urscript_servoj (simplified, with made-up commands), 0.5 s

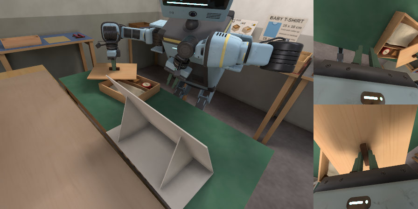R joints 116 79 -72 127 -85 100 -83, 398 -369 881, 0 -1 -100, -75 -66 0, 16. L joints 143 36 -97 119 -66 68 -93, 408 59 922, -9 -32 -94, 15 -94 31, 20. Torso joints 306. Base. Camera 1010 393 1286, -67 -46 -58, -59 80 5
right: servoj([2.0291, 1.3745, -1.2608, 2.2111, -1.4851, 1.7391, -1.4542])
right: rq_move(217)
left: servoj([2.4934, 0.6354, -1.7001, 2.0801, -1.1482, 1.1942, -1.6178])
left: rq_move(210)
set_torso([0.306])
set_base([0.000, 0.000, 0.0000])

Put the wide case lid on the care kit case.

right: servoj([2.0866, 1.1467, -1.3003, 2.2346, -1.4732, 1.7544, -0.8468])
right: rq_move(255)
left: servoj([2.4978, 0.6372, -1.6963, 2.0805, -1.1440, 1.1975, -1.6181])
set_torso([0.303])
set_base([0.000, 0.000, 0.0003])
